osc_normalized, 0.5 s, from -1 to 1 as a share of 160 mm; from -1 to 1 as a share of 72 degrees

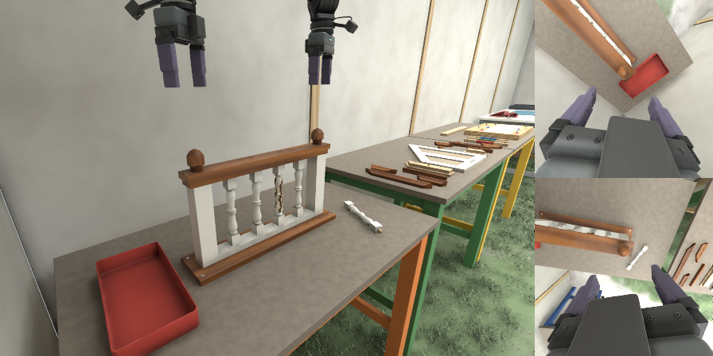R 441 -130 463, 0 0 -100, 35 -94 0, 94. L 441 290 463, 0 0 -100, -58 82 0, 94. Base. Camera -111 524 451, 74 -59 -33, -63 -78 -2

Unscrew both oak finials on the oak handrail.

[-0.002, -0.002, -0.282, 0.000, 0.000, 0.000, -1.00, 0.000, 0.002, -0.288, 0.000, 0.000, 0.000, -1.00, 0.000, 0.000, 0.000]
